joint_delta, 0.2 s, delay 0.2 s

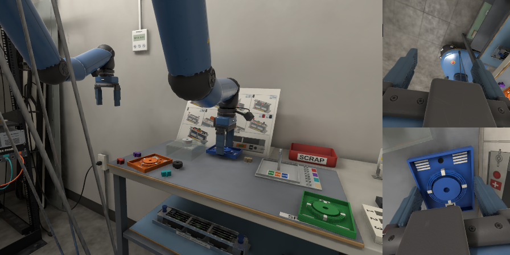R joints 5 18 76 0 -93 -85, 545 -259 39, 0 0 -100, 98 -18 0, 89. L joints 11 26 88 0 -114 -11, 569 307 177, 0 0 -100, 0 -100 0, 94. Torso joints 801. Base. Camera -188 -376 261, 93 32 -20, 33 -94 3

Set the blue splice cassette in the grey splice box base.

R537489633498377596495 L499500500500500500500
